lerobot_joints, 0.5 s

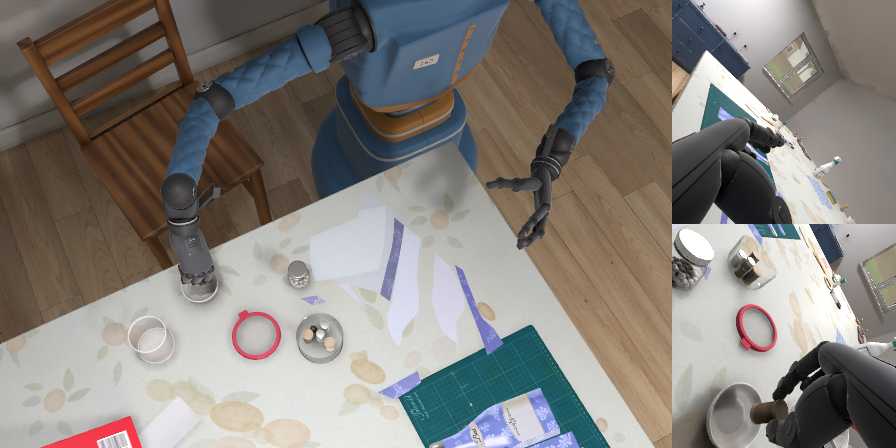R joints -14 72 55 79 70 -74 -37, 419 -767 104, -6 -33 -94, 100 3 -7, 9, tips 17 28 124, 25 63 125, 6 44 66, -13 42 58. L joints 66 16 -57 94 -143 21 -75, 631 -124 203, -4 -100 0, -100 4 0, 96, tips 17 21 117, 30 -111 121, 6 -116 119, -19 -116 116. Torso joints 192. Camera 1107 -733 1640, -39 17 -91, 45 90 -2
{"right_j1.pos": -14.0, "right_j2.pos": 71.7, "right_j3.pos": 55.3, "right_j4.pos": 78.8, "right_j5.pos": 70.4, "right_j6.pos": -73.8, "right_j7.pos": -36.8, "right_grip.pos": 10, "right_thumb_x.pos": 16.6, "right_thumb_y.pos": 27.9, "right_thumb_z.pos": 123.5, "right_index_x.pos": 25.0, "right_index_y.pos": 63.1, "right_index_z.pos": 125.3, "right_middle_x.pos": 5.6, "right_middle_y.pos": 43.9, "right_middle_z.pos": 65.7, "right_ring_x.pos": -13.4, "right_ring_y.pos": 42.0, "right_ring_z.pos": 58.1, "left_j1.pos": 66.5, "left_j2.pos": 15.6, "left_j3.pos": -56.6, "left_j4.pos": 94.0, "left_j5.pos": -143.0, "left_j6.pos": 20.6, "left_j7.pos": -74.9, "left_grip.pos": 100, "left_thumb_x.pos": 17.4, "left_thumb_y.pos": 21.3, "left_thumb_z.pos": 116.8, "left_index_x.pos": 29.6, "left_index_y.pos": -111.1, "left_index_z.pos": 121.3, "left_middle_x.pos": 5.6, "left_middle_y.pos": -115.8, "left_middle_z.pos": 119.3, "left_ring_x.pos": -18.9, "left_ring_y.pos": -115.7, "left_ring_z.pos": 115.9, "t1.pos": 191.8}

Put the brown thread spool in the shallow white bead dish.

{"right_j1.pos": -14.6, "right_j2.pos": 70.7, "right_j3.pos": 54.1, "right_j4.pos": 79.4, "right_j5.pos": 68.7, "right_j6.pos": -72.2, "right_j7.pos": -35.0, "right_grip.pos": 0, "right_thumb_x.pos": 17.7, "right_thumb_y.pos": 33.0, "right_thumb_z.pos": 122.5, "right_index_x.pos": 25.0, "right_index_y.pos": 57.5, "right_index_z.pos": 123.5, "right_middle_x.pos": 5.6, "right_middle_y.pos": 43.9, "right_middle_z.pos": 66.0, "right_ring_x.pos": -13.2, "right_ring_y.pos": 41.2, "right_ring_z.pos": 58.7, "left_j1.pos": 66.4, "left_j2.pos": 15.6, "left_j3.pos": -56.5, "left_j4.pos": 94.0, "left_j5.pos": -143.0, "left_j6.pos": 20.6, "left_j7.pos": -74.9, "left_grip.pos": 100, "left_thumb_x.pos": 16.9, "left_thumb_y.pos": 22.4, "left_thumb_z.pos": 116.2, "left_index_x.pos": 30.3, "left_index_y.pos": -115.1, "left_index_z.pos": 118.1, "left_middle_x.pos": 5.6, "left_middle_y.pos": -115.8, "left_middle_z.pos": 119.3, "left_ring_x.pos": -18.5, "left_ring_y.pos": -115.9, "left_ring_z.pos": 115.9, "t1.pos": 191.9}
